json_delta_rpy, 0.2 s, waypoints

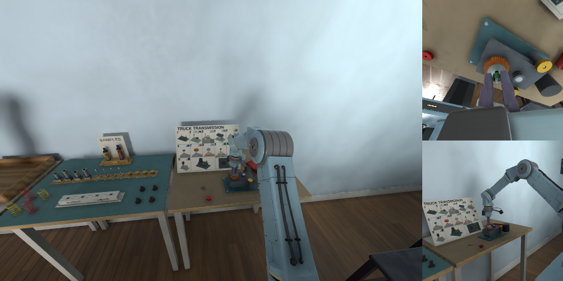R 657 -26 905, 0 -1 -100, 65 -76 0, 13. Camera 30 174 1489, 86 -10 -51, -11 -99 0

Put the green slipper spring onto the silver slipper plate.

{"arm": {"position": {"x": 0.0, "y": 0.0, "z": -4.0}, "grip": 0.00}}
